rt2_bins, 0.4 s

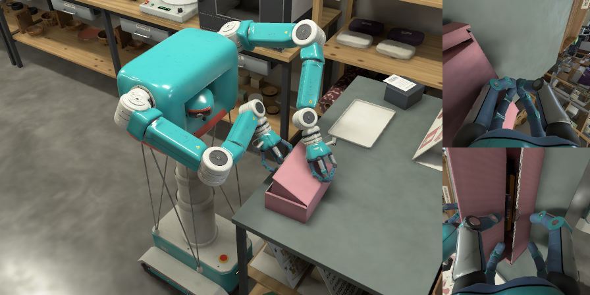R 414 27 85, 61 -5 -79, -62 59 -52, 65, tips 0 -40 123, 38 0 123, 0 39 123, -38 0 123. L 586 37 93, 61 -29 -74, 73 57 38, 1, tips 0 8 122, 8 0 122, 0 -7 122, -7 0 123. Base. Camera 1020 -1045 1206, -48 59 -65, 80 59 -6

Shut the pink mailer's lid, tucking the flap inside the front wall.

0 115 121 124 133 146 127 119 128 129 128 128 128 128 128 128 128 128 128 128 126 127 130 130 95 127 255 128 128 128 128 128 128 128 128 128 128 128 128 128 128 128
